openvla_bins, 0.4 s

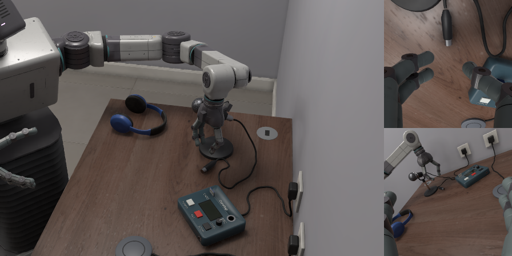R -419 74 1271, 98 -2 19, 11 88 -47, 126, tips 0 -75 146, 12 74 147, -12 74 147. L 44 53 1521, -12 82 55, 64 49 -59, 35, tips 0 27 145, 12 -25 147, -12 -25 146. Camera 1088, 3 -79 -61

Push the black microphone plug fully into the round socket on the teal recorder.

128 128 128 128 128 128 255 128 128 128 128 128 128 128 128 128 138 149 161 126 137 134 71 128 128 128 128 128 128 128 128 128
